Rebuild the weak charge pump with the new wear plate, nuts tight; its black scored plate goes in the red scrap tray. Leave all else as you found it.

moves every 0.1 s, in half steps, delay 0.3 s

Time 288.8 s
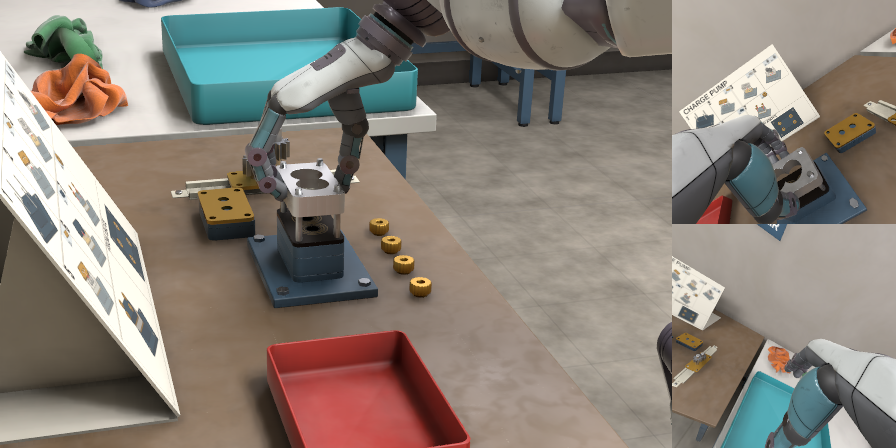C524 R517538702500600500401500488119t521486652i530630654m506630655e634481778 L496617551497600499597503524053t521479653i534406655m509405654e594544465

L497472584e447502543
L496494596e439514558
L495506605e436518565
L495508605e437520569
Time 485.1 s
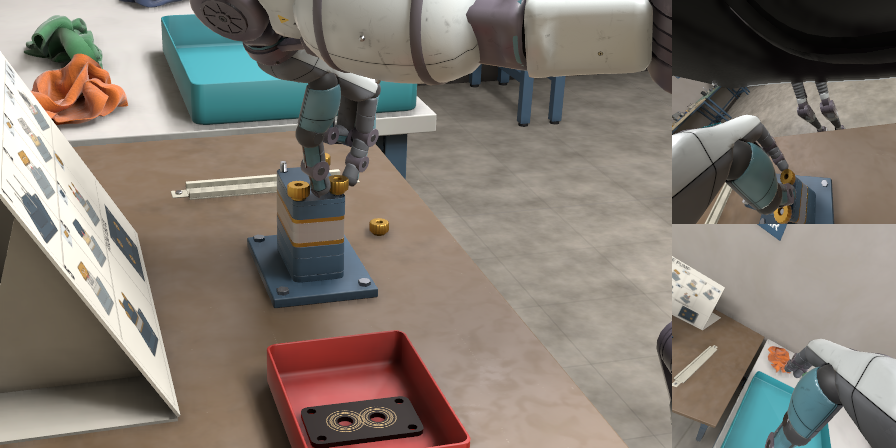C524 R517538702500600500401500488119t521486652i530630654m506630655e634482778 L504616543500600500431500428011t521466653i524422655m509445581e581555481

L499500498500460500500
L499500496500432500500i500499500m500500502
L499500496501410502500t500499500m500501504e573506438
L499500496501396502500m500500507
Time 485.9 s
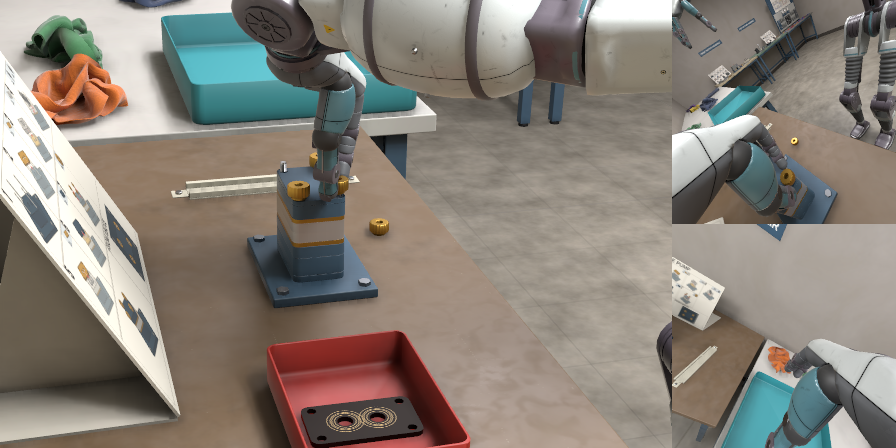C524 R517538701500600499401500488119t521486652i530630654m506630655e634482778 L503616543501600498495498400016t521468653i523417655m509446589e598557466

L502500499502420503500t500495500i501505500e553504474
L502500499502422503500t500495500m500500501e550536489
L502500499501424504500t500495500i500505500e546568507
L503502498500428503500t500500499i500505500e535570516
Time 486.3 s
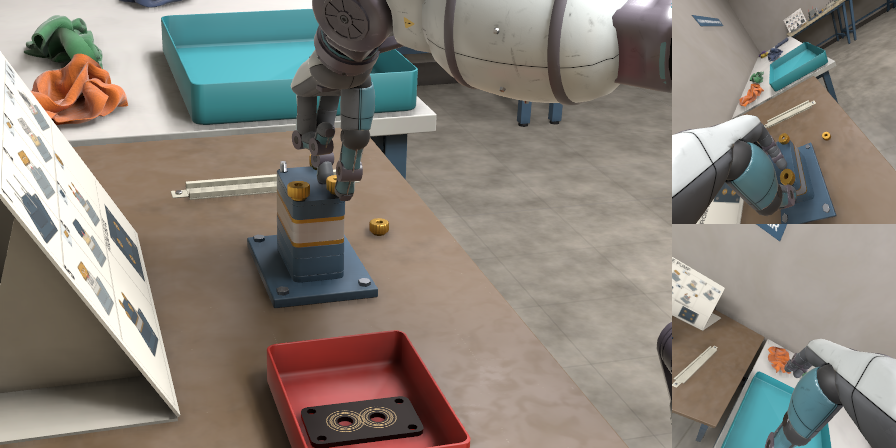C524 R517539702500600499401500488119t521486652i530630654m506630655e634482778 L503616542501600499556498417014t522466653i523417655m508446592e611555458

L500498497500438503500t501498499i500501499
L500500500500464503500t501492498i501507498m500500498
L500502500498490501500t502485497i502512496m500501496
L500500500498518501500t502482495i502516495
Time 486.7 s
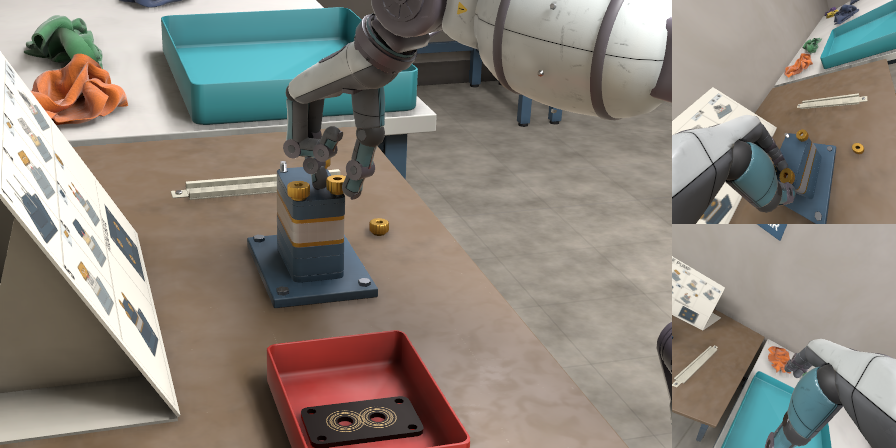C524 R517538702500600500401500488119t521486652i530630654m506630655e634482778 L504616542501600500590499456010t521464653i523422655m509446593e617567460

L498500501498540501500m500500496
L500500503500560500500m500500496
L498500504500572500500m500500496e472462494
L498500504502578499500m500500496e459452496
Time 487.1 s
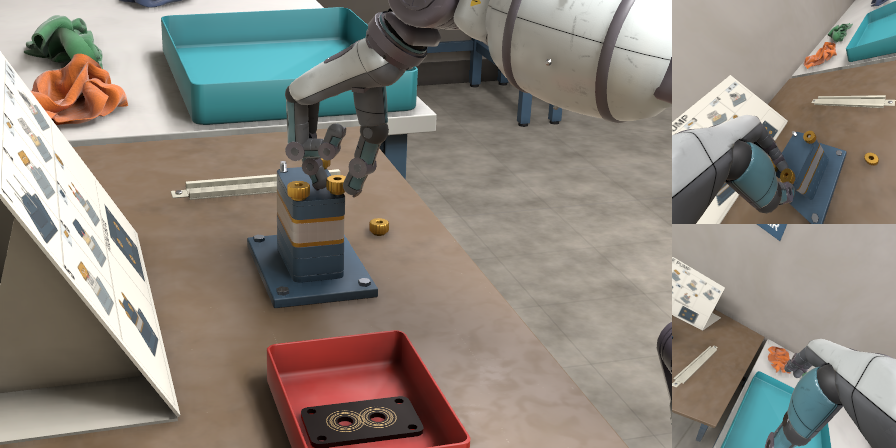C524 R517538702500600500401500488119t521486652i530630654m506630655e634482778 L504616541500600500590500457006t520462653i524423654m509447589e617566460

L500500503500580497500t504484496m500500496
L501500504500582497500
L501500504500588497500m500500496
L501500504500592497500
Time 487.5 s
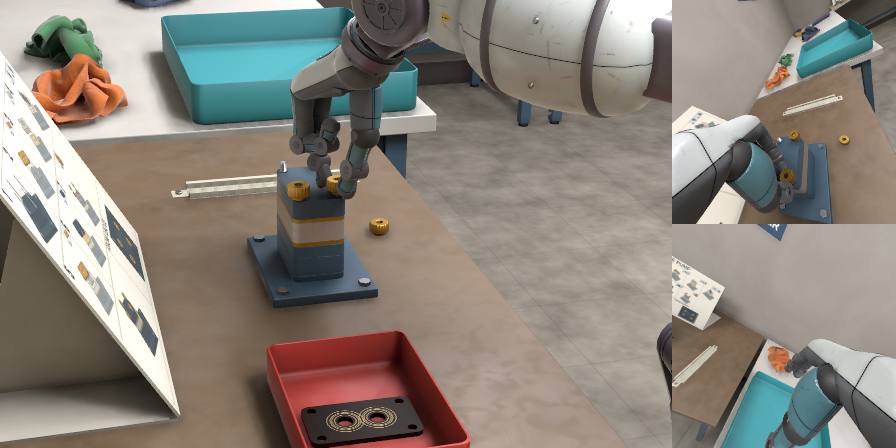C524 R517538702500600500401500488119t521486652i530630654m506630655e634482778 L503616542499600499558500418006t520462653i524423654m509446584e610559460

L504500505500592497500e422498553
L504500505499592498500m500498499
L504500505498592497500
L505500504498584497500t501492498i501508498m500499500
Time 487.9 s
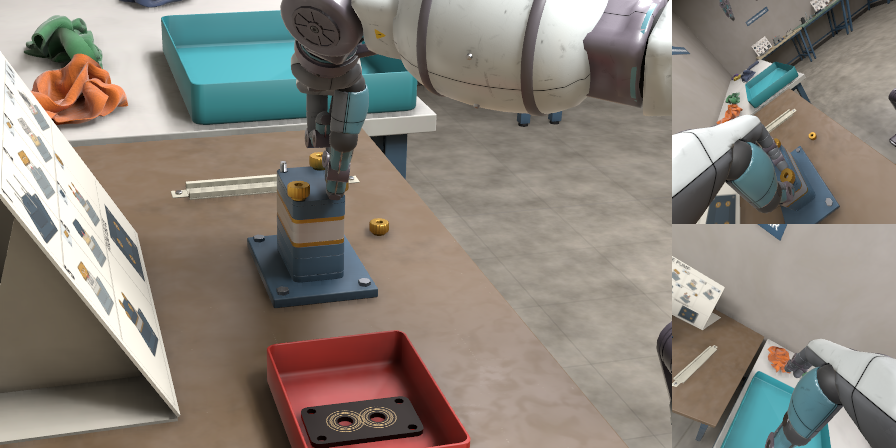C524 R517538702500600500401500488119t521486652i530630654m506630655e634482778 L503616542499600500507500400007t520462653i524423654m509446580e601560466

L504500502496568498500t500499500i500499500m500501501
L504500502496544498500t500500499e462486529
L503500500496520498500t500500499i500499500m500501500
Lt500500499i500499500
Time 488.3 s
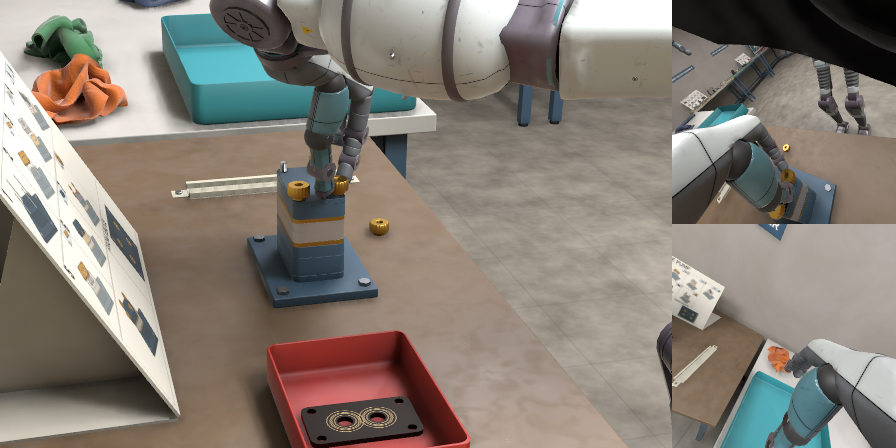C524 R517539702500600500401500488119t521486652i530630654m506630655e633482778 L503616543499600502441501419008t520463653i524423655m509445579e584559479

Li500499500
L500500500499500498500t500502500i499496500
Lt500503501
hold
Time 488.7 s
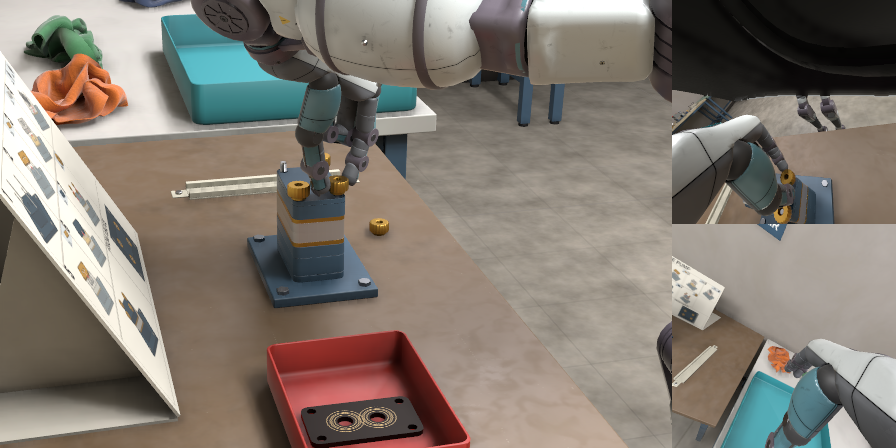C524 R517538702500600500401500488119t521486652i530630654m506630655e634482778 L504616543499600501431500428011t520465653i523422655m509446579e582558481

L502502499500488500500
L499502498500466500500t500502500
L499502498500446500500m500501502
L499498498501434502500t501500500m500501507
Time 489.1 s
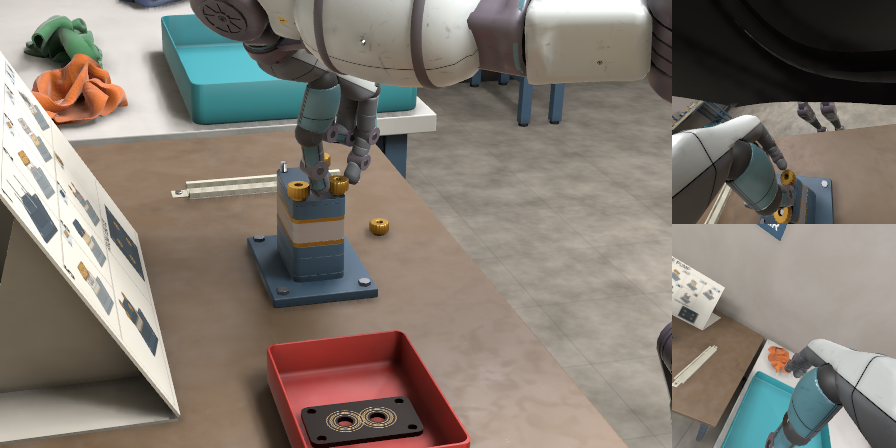C524 R517538702500600500401500488119t521486652i530630654m506630655e634482778 L504615543500600500431500428014t520467653i523418655m509446579e582557481

L500500497501428502500t501499500i500499500m500500507e560506451
L499498496501426502500m500500508
L499500496501426502500m500499506
L499500498501426502500m499498504
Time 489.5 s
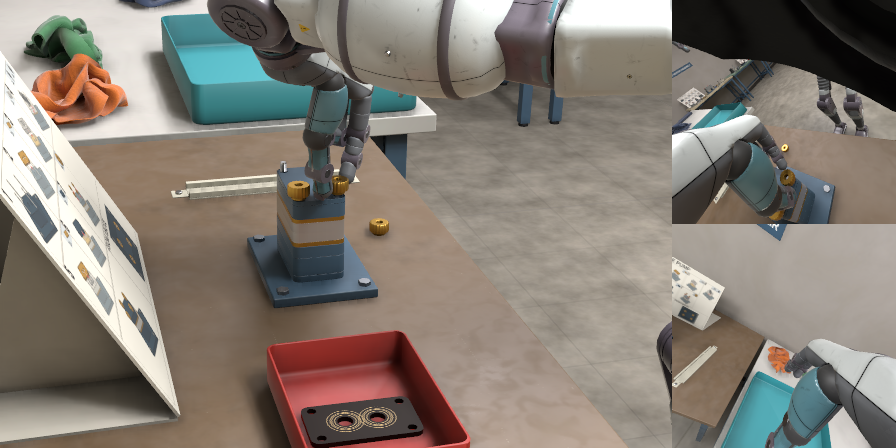C524 R517539702500600500401500488119t521486652i530630654m506630655e634482778 L504616543500600499458500409016t520468653i523418655m509447582e588560476

L499500498502426503500m499500503
L500498497502426503500m500500502e561488458
L502500496502426503500
L500498497502426503500
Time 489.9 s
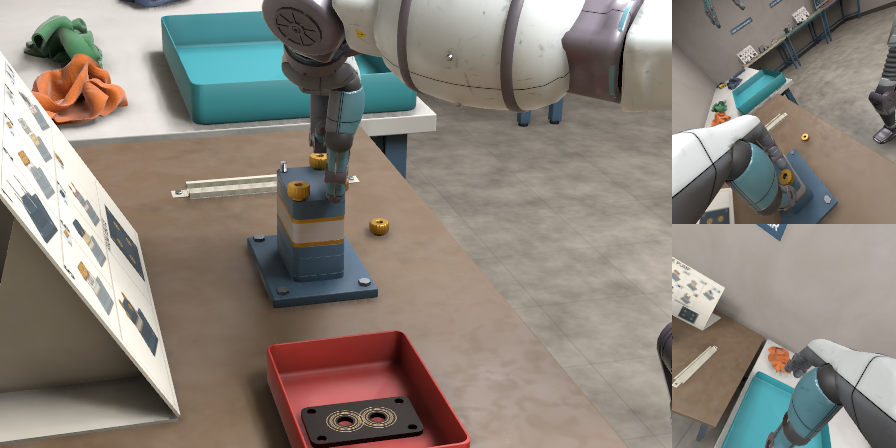C524 R517539702500600499401500488119t521486652i530630654m506630655e634482778 L503616543501600499516498401016t521468653i523417655m509446591e603560465

L502502499500426503500t500496500i500503500
L500498500500426503500t500495500i500505500
L500500500500430503500t500495500
L502500499500436503500t501500500i500505500
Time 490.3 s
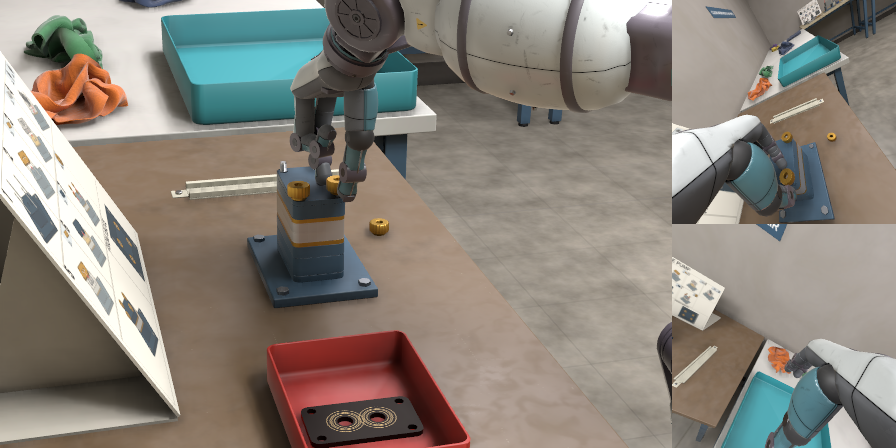C524 R517538702500600500401500488119t521486652i530630654m506630655e634482778 L503616542501600500563499423015t521467653i523417655m509446592e612558459

L502498499500452503500t501500500i501505500
L500500500500476503500t501496499i500502499
L500500500500502503500t501489498i501507498m500500498
L500500500498526501500t501483496i502513496m500501496
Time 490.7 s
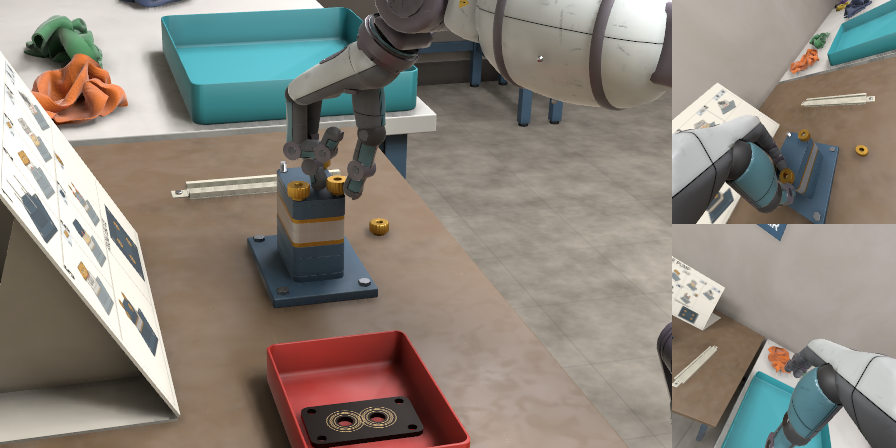C524 R517538702500600500401500488119t521486652i530630654m506630655e634482778 L504616542501600500592499460010t521465654i523422655m509446592e616560458

L498500501500546500500t501487497i502510497e490468490
L497500502500562500500t500491497i501509497m500500496
L497500502502572499500t501489497i501510497m500500496
L498500504502576499500t501487496i502512496m500500496
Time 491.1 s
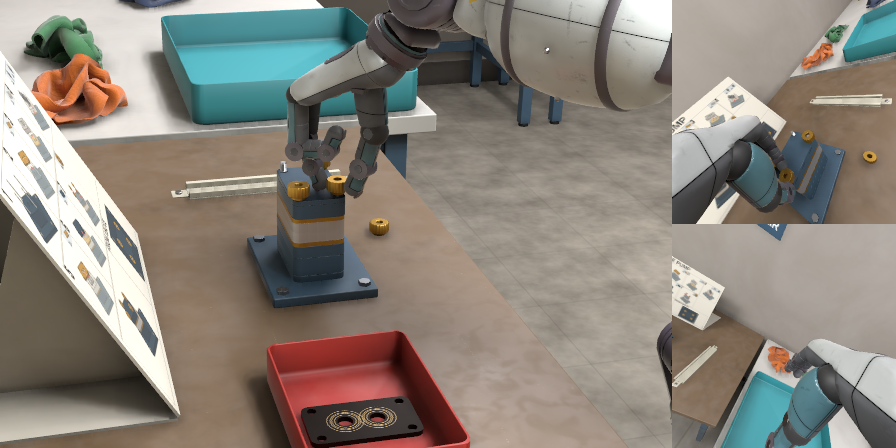C524 R517538702500600500401500488119t521486652i530630654m506630655e634482778 L504616542500600499589500455007t521462653i523423655m509446590e615558457

L498498504502576499500t501485496i502514496m500500496
L498498504502580499500t502484495i503515495m500500496
L499498506500588497500m500500496
L502498506499592498500m500499497e426504548
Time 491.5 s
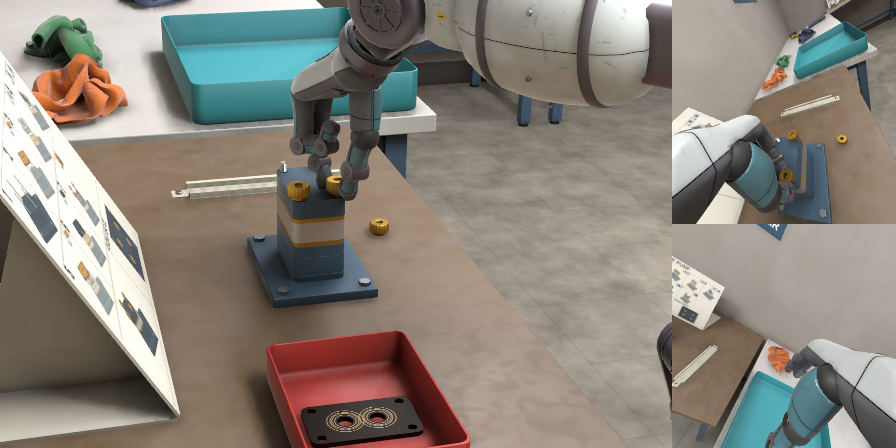C524 R517538702500600500401500488119t521486652i530630654m506630655e634482778 L503616542500600499562500421007t521462653i524423654m509446585e612556458

L502498506499594498500m500499498
L502498506499594498500
L504498505499592496500t502485496i502514496m500499499e418492564
L504498505498582497500t501493498i501507498
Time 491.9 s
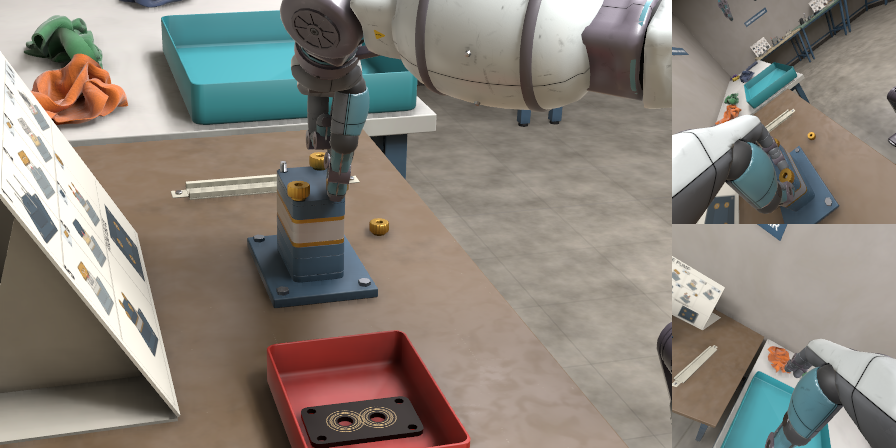C524 R517539702500600500401500488119t521486652i530630654m506630655e633482778 L503616542498600500498500400007t521462653i524423654m509446580e597557468

L502498503498568497500t501500500i500499500m500500501
L502498503498544497500m500501501
Lt500500499i500499500
Lt499500500i500499500
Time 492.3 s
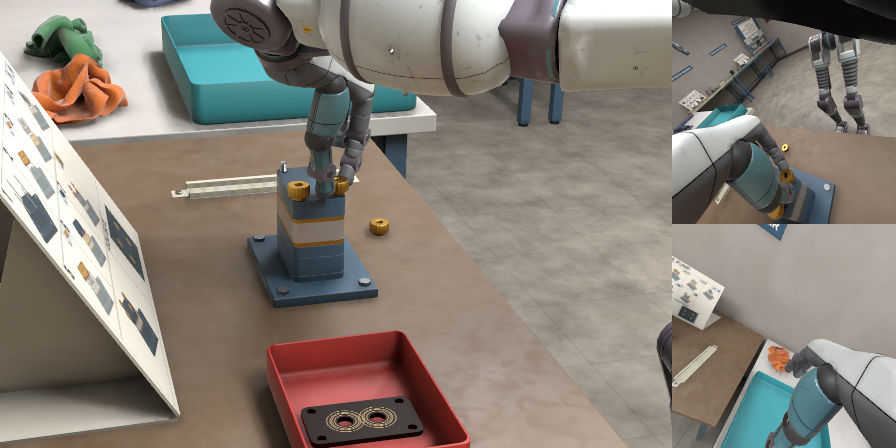C524 R517539702500600500401500488119t521486652i530630654m506630655e633481778 L504616543499600501441500419009t521463653i524423654m509445579e584556479

Lt499500500i500498500
Lt499501500
L500500503500486500500i500498500
L498500501500460500500
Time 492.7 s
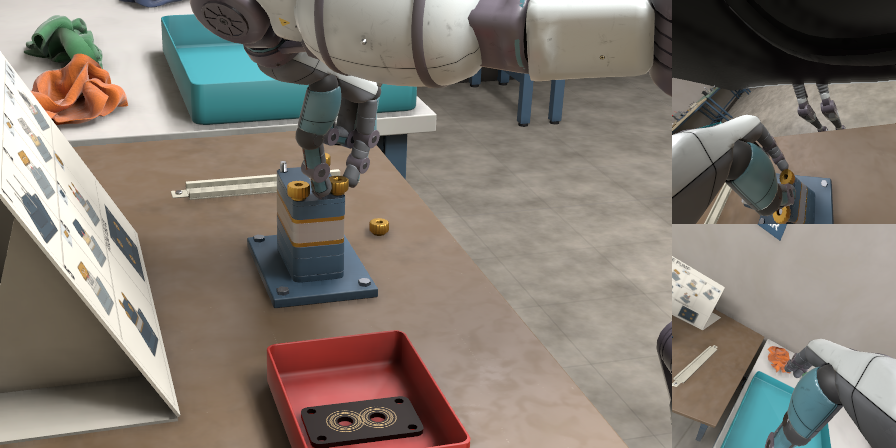C524 R517538702500600500401500488119t521486652i530630654m506630655e634482778 L504616543500600500431500428012t521466653i524422654m509445580e581556481

L500500497500432500500e552504452
L501500494500410500500
L501498494501396502500
L501500494502392503500e593498430
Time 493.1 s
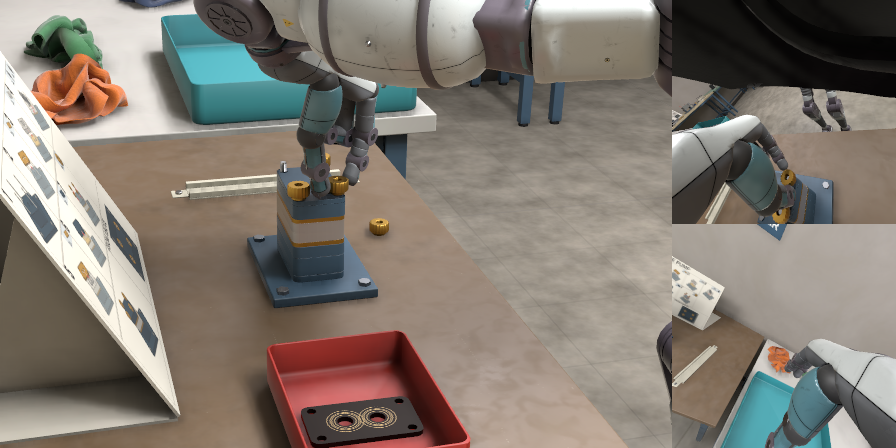C524 R517539702500600500401500488119t521486652i530630654m506630655e634482778 L504616544500600500445500416014t520467653i524419654m509445580e586557476

L499498496502398503500t501500500i499499500m500500504
L500498497502410503500m500501507
L500498500502418503500t501499500m500500512
L502500499501422504500t501495500i500503500e554502471
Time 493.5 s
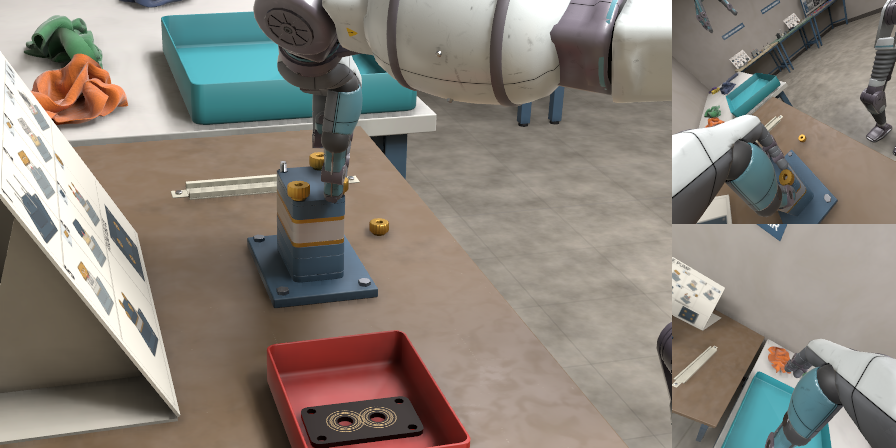C524 R517538701500600499401500487119t521486652i530630654m506630655e634482778 L503616542501600498514498401014t520467653i524419654m509446580e603556463

L502498499501422504500e550534489
L502500499501424504500t500501500e547570509
L502500499501428504500i500503500e536570517
L502500499500438503500
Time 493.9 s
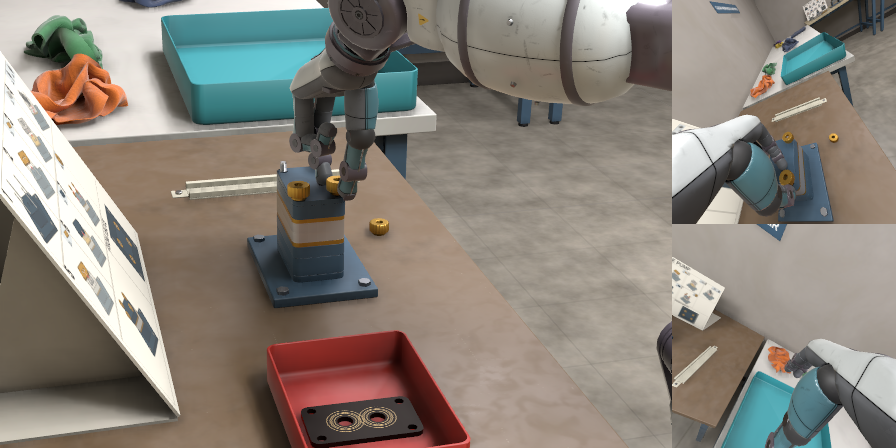C524 R517539702500600499401500488119t521486652i530630654m506630655e634482778 L503616542501600499567498425012t521465653i524420654m509446592e613558458

L500500497498462501500t501499500i500499500
L499500498498490501500t501492499i501505499m500500498
L500502500498518501500t501486497i501511497m500501496
L500500500498540501500t501484496i502514496
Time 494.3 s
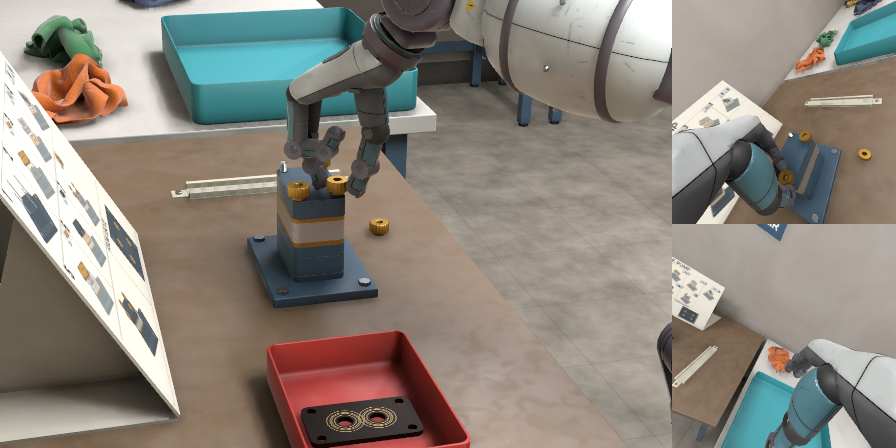C524 R517538702500600500401500488119t521486652i530630654m506630655e634482778 L504616542501600500593500464012t521466653i524422655m509446593e618568461

L498500501500560500500m500500496
L498500501500574500500t501485496i502514496m500500496e474462492
L500500503502580499500m500500496e461452495
L498500501502580499500m500500496
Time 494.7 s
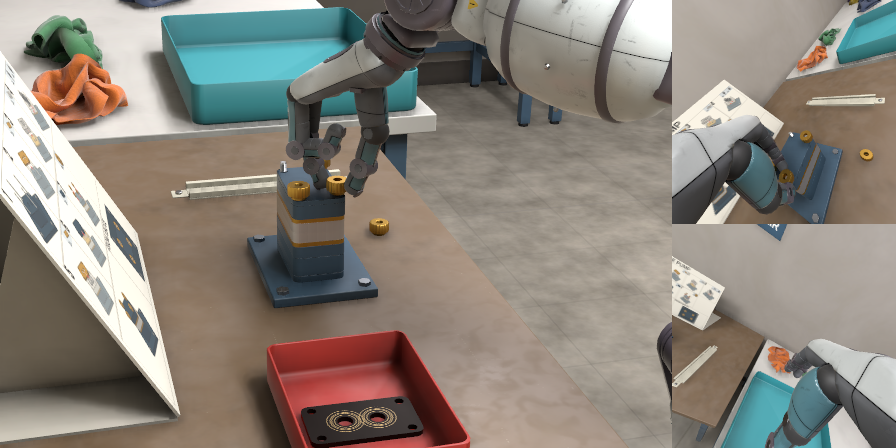C524 R517538702500600500401500488119t521486652i530630654m506630655e634482778 L504616542500600499586500449007t522463653i524423654m509446589e617565460

L498500504500582497500m500500496
L498500504500588497500
L499500506500592497500m500500496e426502548
L501500504500592497500
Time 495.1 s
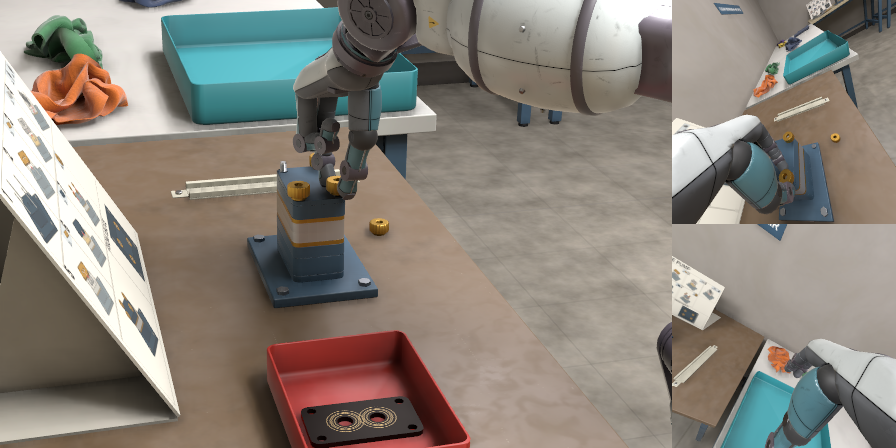C524 R517538702500600500401500488119t521486652i530630654m506630655e633482778 L504616542499600499546500411007t521463653i524424654m509446584e608560462

L501500504499592498500
L502500506499594498500m500498499
L502500506498586497500t501492498i501507498m500499500e424486559
L502500506498568497500t500499500i500499500m500501501
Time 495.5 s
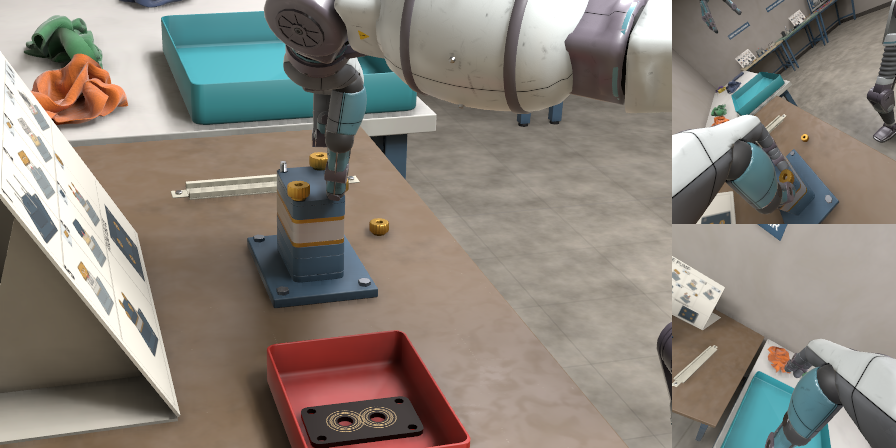C524 R517538702500600500401500488119t521486652i530630654m506630655e633482778 L504616543499600500484500401007t521463653i524424654m509446580e594560471

L501500504498546497500t499500500m500501501
Lt499500500i500499500
Lt499500499i500499500
Li500498500
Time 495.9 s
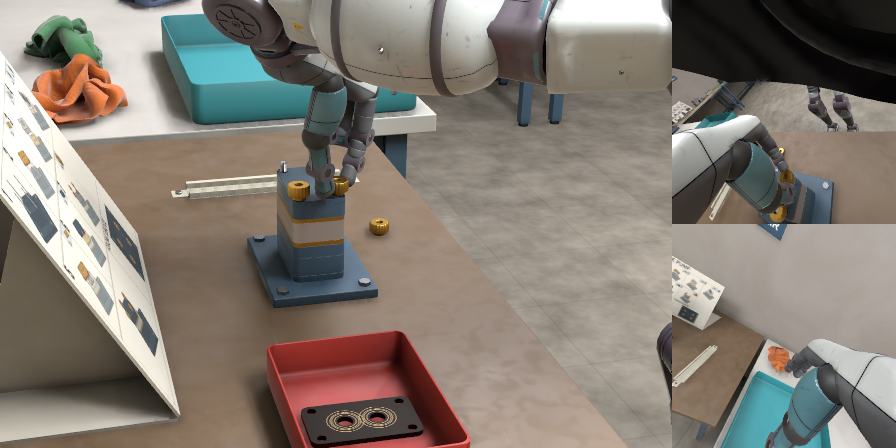C524 R517539702500600500401500488119t521486652i530630654m506630655e633482778 L504616543499600501435500424010t522465653i524423654m509446580e583558480

Lt499501499i499497500
L500498500500488500500
L500500500500466500500
L499500498500446500500
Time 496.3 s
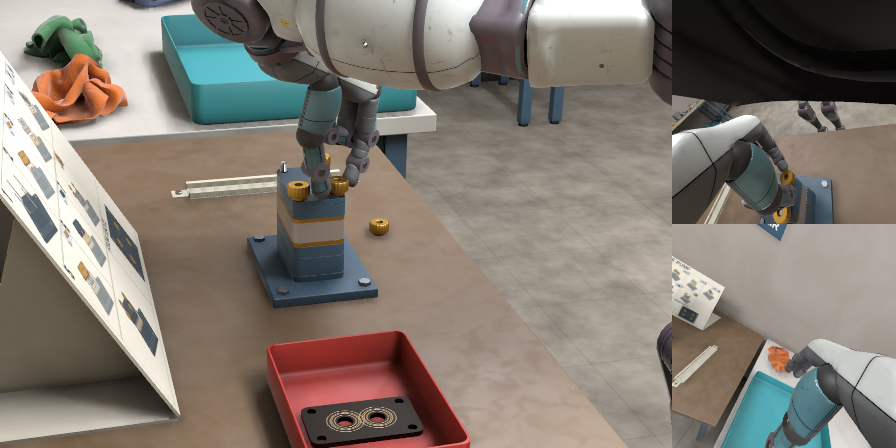C524 R517538702500600500401500488119t521486652i530630654m506630655e634482778 L504616543500600500431500428012t521467653i524422654m509446580e582558481

L500500497500434500500e550506456
L500500497501428502500t501500500
L499500496501426502500
L500500497501426502500i500499500
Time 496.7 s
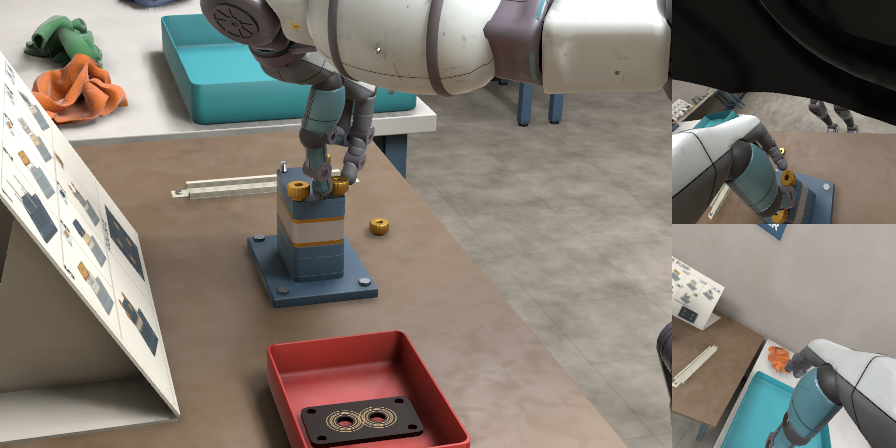C524 R517539702500600500401500488119t521486652i530630654m506630655e634482778 L504616544500600499453500412014t521468652i523419654m509446580e588560476

L499498498501426502500t500499500m500500504e564496453
L499500498502426503500i500498500m500500507
L500500497502426503500m500501509
L502500496502426503500t500500501m500500503
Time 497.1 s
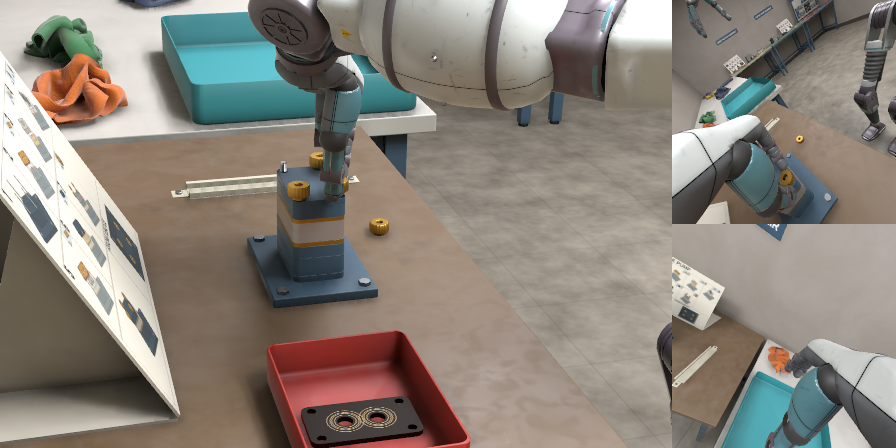C524 R517538702500600500401500488119t521486652i530630654m506630655e634482778 L504616543501600499503499400015t521468652i523419654m509446580e600560466

L500498497502426503500m499500503
L502500499501426502500t500498500i500502500m499499505
L502500499500426503500t500495500i500504500
L502500499500430503500t500495500
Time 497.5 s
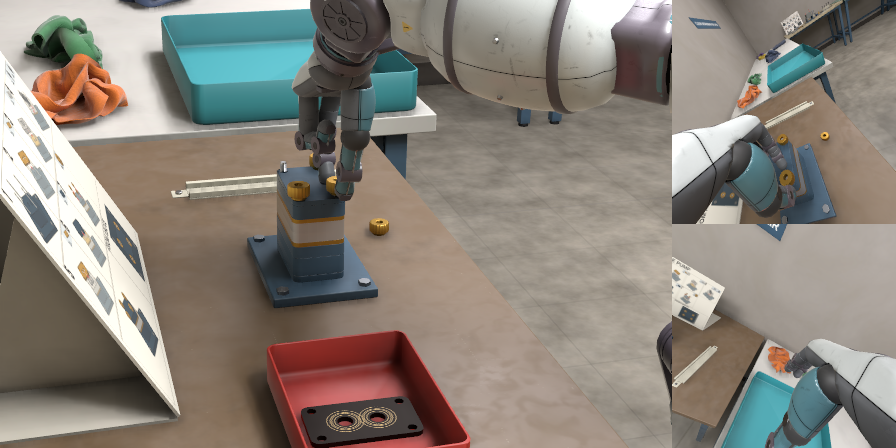C524 R517538702500600500401500488119t521486652i530630654m506630655e634482778 L503616542501600499553499415015t521467653i523417654m509446588e611559460

L502502499500436503500t500501500i500504500
L502500499500452503500i500504500e508510501
L501500502500476503500i500504500
L500498500498502501500t500495499i500503499m500500499
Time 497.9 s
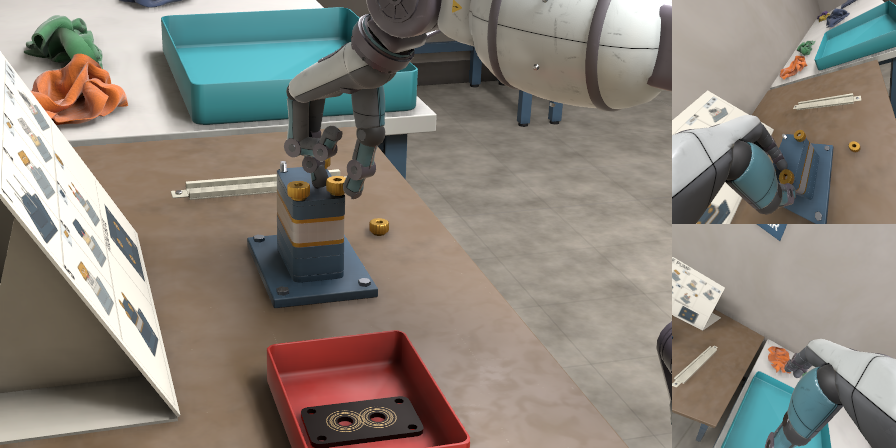C524 R517539702500600500401500488119t521486652i530630654m506630655e634482778 L504616542501600500587499451010t521464653i523421655m508446593e615560458

L500502500500526500500t501488498i501508498m500500496
L500502500500548500500t501483496i502513495e493472491
L498500501500564500500t501484496i502514495m500500496
L498500501500572500500t502484496i503516495m500500496
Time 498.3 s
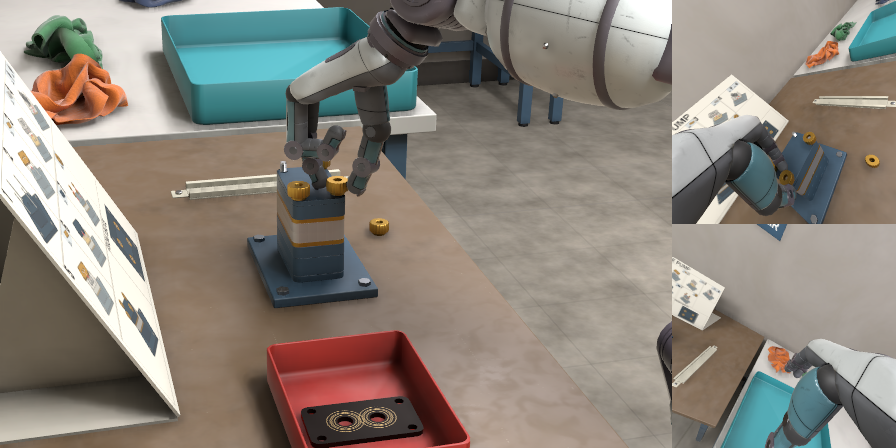C524 R517539702500600500401500488119t521486652i530630654m506630655e634482778 L504616542500600500592499462010t521465653i523423655m508446593e616560458

L498500504502574499500m500500496
L498500504502576499500m500500496
L498500504502582499500m500500496
L499500506500588497500e438506541
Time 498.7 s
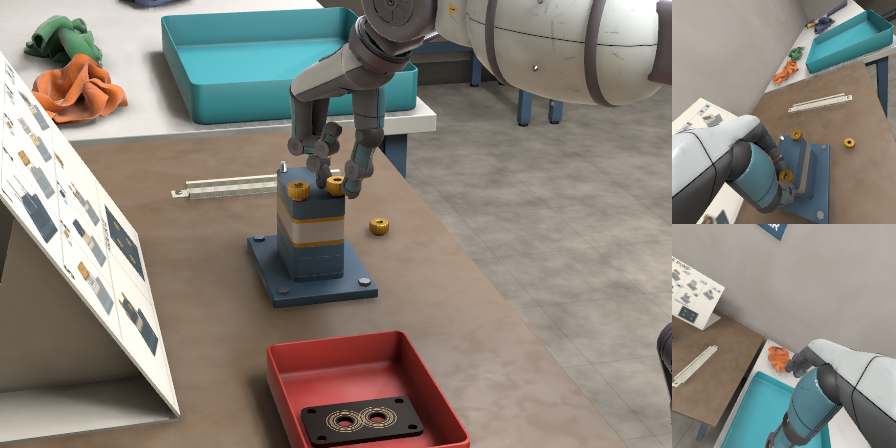C524 R517538702500600500401500488119t521486652i530630654m506630655e634482778 L504616542500600499571499430008t521463653i524423654m508445588e613556457

L501500504500592497500i502515495m500500496
L501500504500592497500
L502502506499592498500
L502500506499592498500i502514496m500499498e418490561
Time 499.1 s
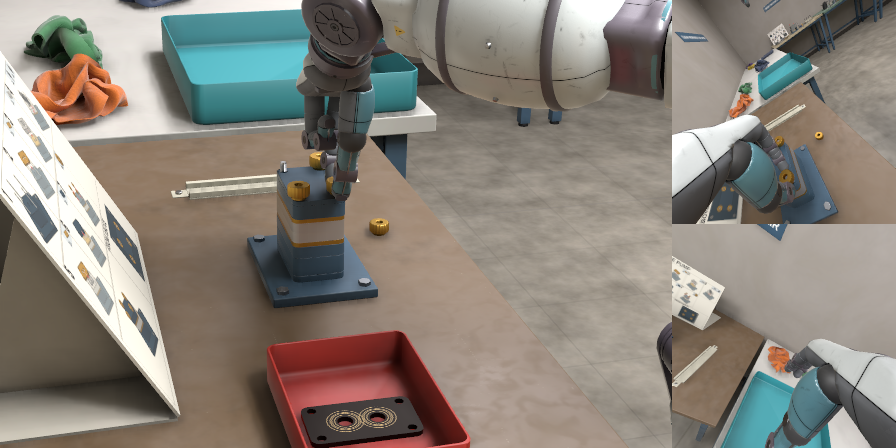C524 R517538702500600500401500488119t521486652i530630654m506630655e633482778 L504616543499600500522500403008t521463653i524424654m508445583e604557463

L502500506498584497500t501492498i501507498m500499500
L502500506498568497500t500499500i500499500m500500501
L502500506498544497500t500501500
L501500504i500499500
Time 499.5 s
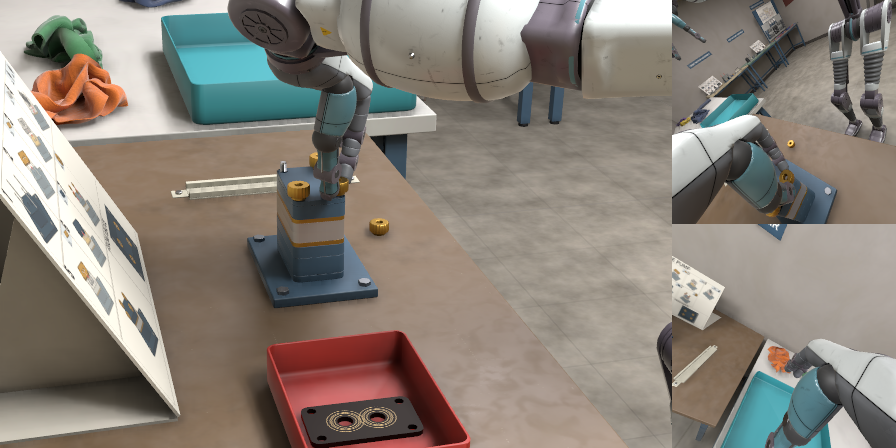C524 R517538701500600500401500488119t521486652i530630654m506630655e633481778 L504616543498600501452500412008t521463653i524424654m508445579e586556476

Li500499500
Lt500500499i500498500
Lt499502499i499496500
hold
